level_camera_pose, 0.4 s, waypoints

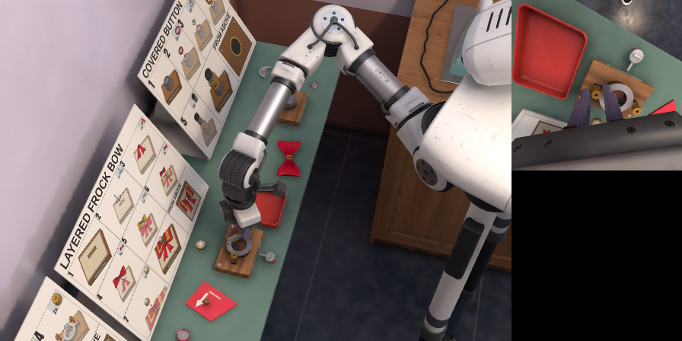R -58 1498 923, 1 100 0, 38 0 -92, 21. Base. Camera 1550, -2 81 59, 100 2 0
R485875481501600500538500408021 B500500500

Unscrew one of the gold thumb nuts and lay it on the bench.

R486874481501600500445500416021
